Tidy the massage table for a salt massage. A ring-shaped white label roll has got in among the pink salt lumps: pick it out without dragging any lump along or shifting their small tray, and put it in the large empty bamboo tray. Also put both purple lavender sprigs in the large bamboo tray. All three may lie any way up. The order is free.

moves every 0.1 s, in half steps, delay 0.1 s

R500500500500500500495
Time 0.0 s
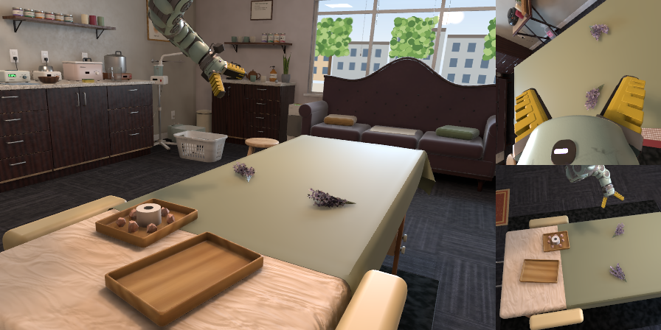C515 R489517562575565489451543424087e441471529

R500502502498494502500
R501504504497486507500
R503508505495474513500
R504512507493462518500
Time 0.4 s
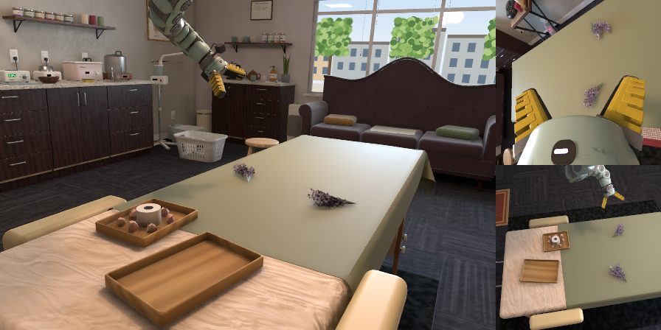C515 R489518562573568493455541421086e441471528

R506514509490450520500
R506516511488442521500
R508516511486436519500
R508518511485434515500
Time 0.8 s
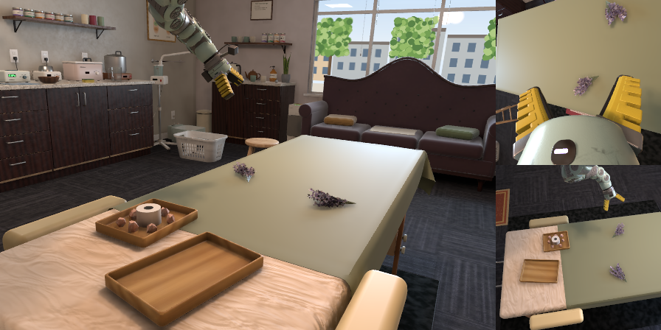C515 R490521564562577511480529406082e443469522

R510516510486436511500
R508516509487440507500
R507516507488442502500e556520464
R509514504492446500500e558516464
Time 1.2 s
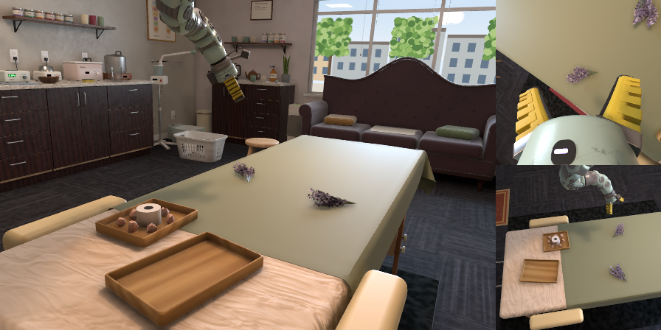C515 R492524566548583527521519404082e452472515

R509514502493446497500e554512464
R509512502497448495500e548506468
R510514500498450492500e552502467
R510512498500452490500e563494467
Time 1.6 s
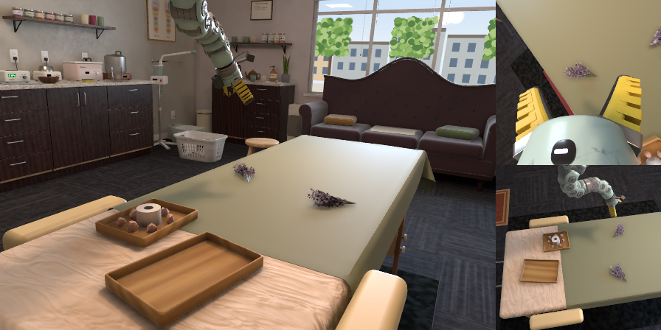C515 R493527567538584539556513418082e463475508

R509512496502452487500
R512512498507448484500
R514516497511444483500
R512514498515440483500
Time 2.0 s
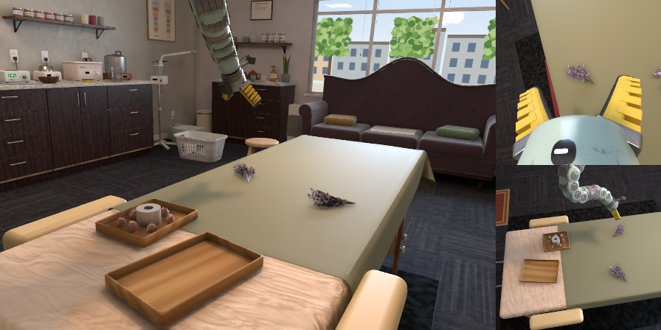C515 R495530567529579553582508443082e476472502

R511514496519440482500
R509514494521446483500
R507514494520454488500
R505510495517466492500
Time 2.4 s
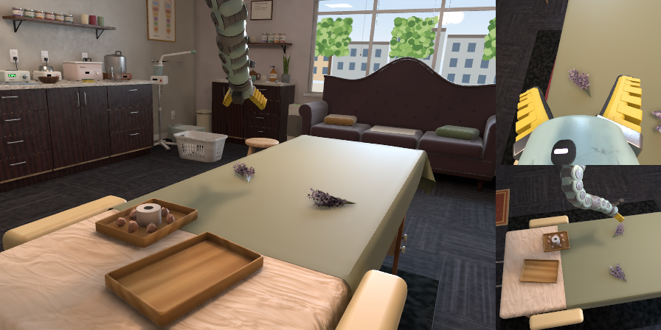C515 R497533566514569571598502480082e487470497

R505508497514474497500
R502506498510482500500
R502504498506490499500
R500502498504496499500
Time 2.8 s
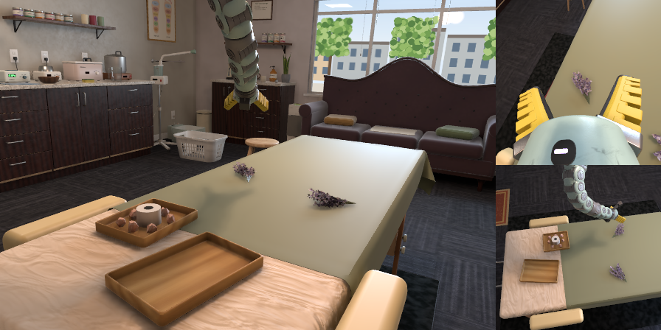C515 R498534565502562578600500497082e490472497

hold
hold
hold
R500504500
R500512500e504512501
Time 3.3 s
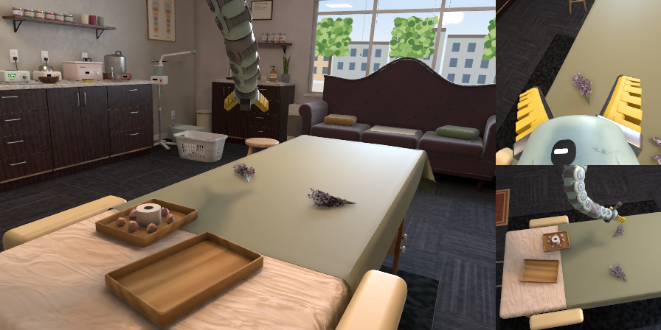C515 R498534565502561579600500498082e489473496

R500526500e506524501
R500538500e502538502
R500548500e496546503
R500548500e496548503
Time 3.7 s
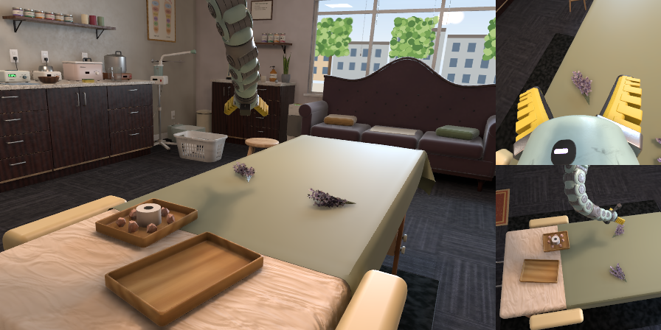C515 R498539565502561579600500498082e490477497

R500544500e500544502
R500542502e500542502
R500540502e500540500
R500540500e500542500
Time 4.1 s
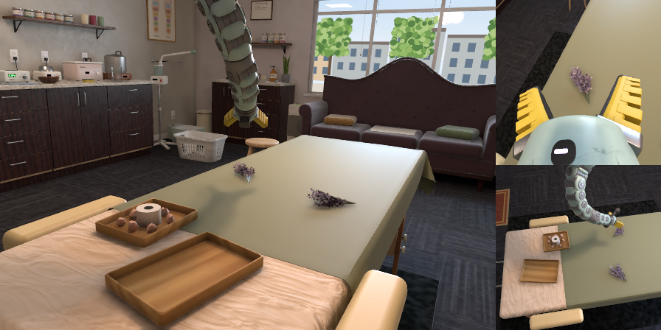C515 R499549565502561579600500498082e490486497

R500538500e502540500
R500542500e500542500
R500544500e500544500
R500544500e500544500
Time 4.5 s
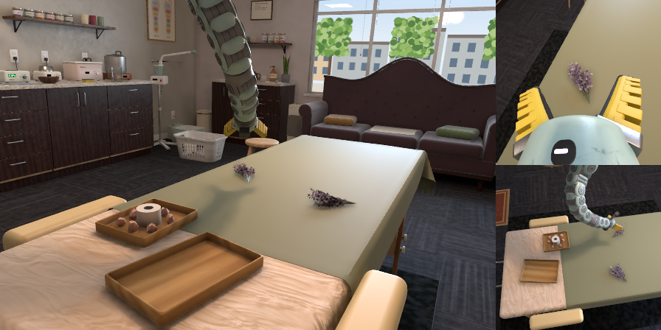C515 R499557565502561579600500498082e490495497

R500540500e502540500
R500538500e502540500
R500540500e500542500
R500544500e498544500
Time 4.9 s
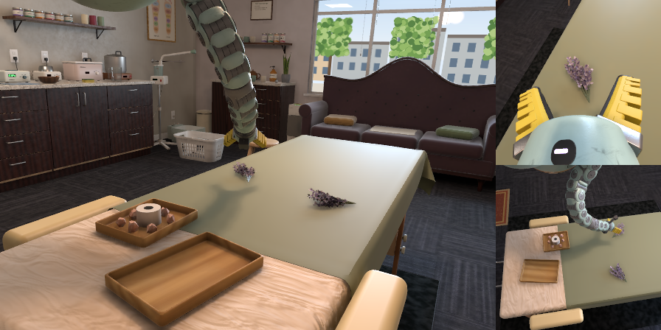C515 R499565565502561579600500498082e490503497

R500542500e500542500
R500540500e502540500
R500532500e504534497
R500522500e503524495
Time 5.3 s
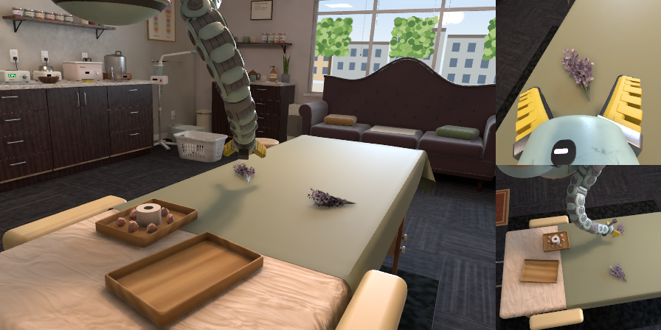C515 R499574565502561579600500498082e490512497

Re501510496
hold
hold
hold
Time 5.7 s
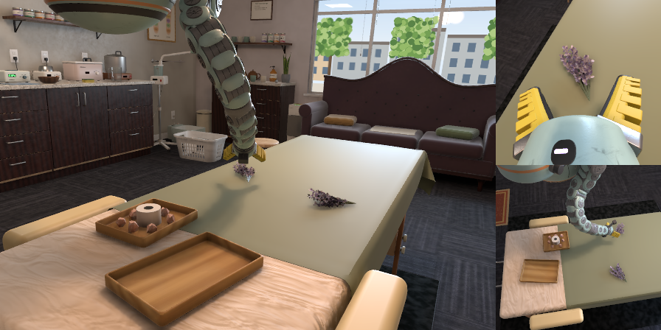C515 R498576565502561579600500498082e490515496

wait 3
R500500500
hold
hold
R499512523
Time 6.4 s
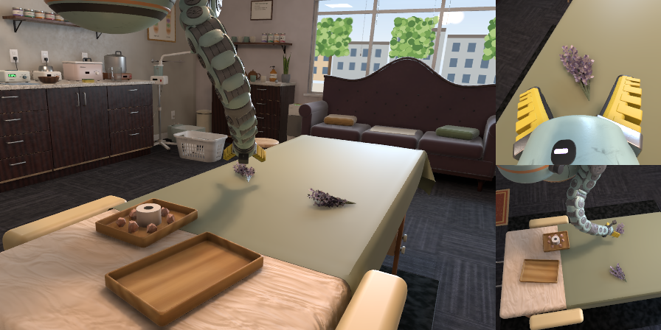C515 R498576565502561579600500498082e490515496

R496526550500498500500
R494538581500496502500
R491544594
R491544588498498500500
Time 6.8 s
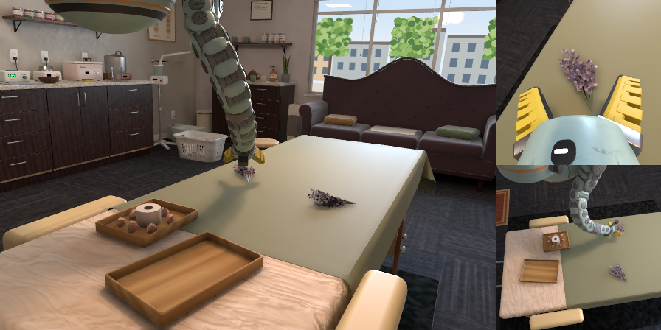C515 R498581574501561580600500499082e491520504

R490538571
R495534546498498500500
R497532527498498500492
R498526511
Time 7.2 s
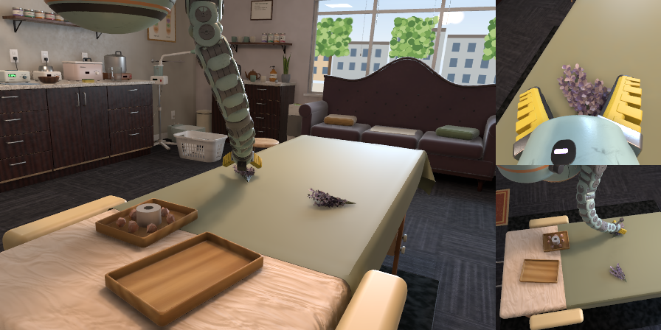C515 R497589589499560580600501500082e489527521

R497516507
hold
hold
R500500500
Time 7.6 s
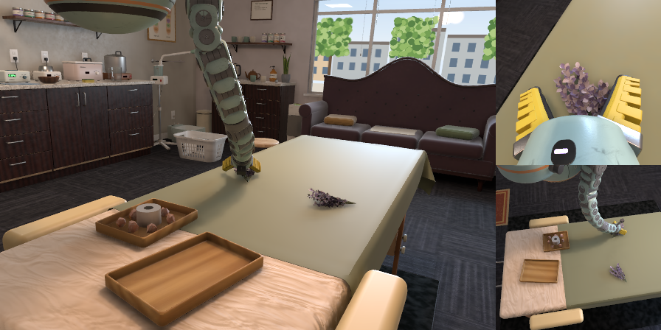C515 R497593591499561579600501501080e488529525

R500500500500500500460
R500500502500500500460
R500500500500500500460
R500500500500500500460
